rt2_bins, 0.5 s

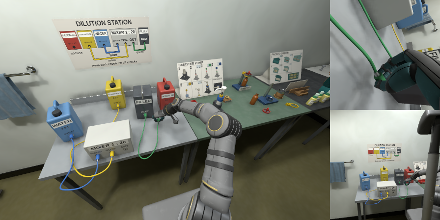R 613 13 47, 35 -1 -94, 26 96 8, 12, tips 12 26 105, 20 50 106, 5 51 105. Base. Camera 22 135 658, 73 -21 -65, -27 -96 0

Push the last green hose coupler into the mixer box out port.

0 53 172 154 128 126 143 255 129 133 126 128 125 127 127 126 127 128 128 128
